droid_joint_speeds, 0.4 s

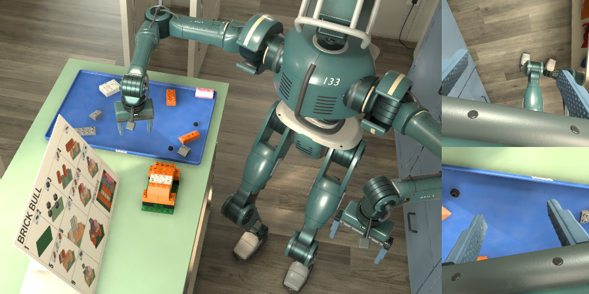R joints 81 76 -83 105 -95 97 -19, 394 -419 113, -11 -10 -99, 73 -68 -1, 75. L joints 108 64 -97 103 100 -97 39, 441 329 220, 0 0 -100, 0 -100 0, 110. Torso joints 366. Base. Camera 1268 391 1335, -59 -34 -74, -56 82 8

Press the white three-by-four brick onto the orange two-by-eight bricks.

[-0.11, 0.67, 0.03, 0.03, 0.04, -0.25, -1.00, 0.31, 0.00, 0.00, 0.00, 0.00, 0.00, 0.00, 0.00, 0.00, 0.000, 0.000, 0.000, 0.000]
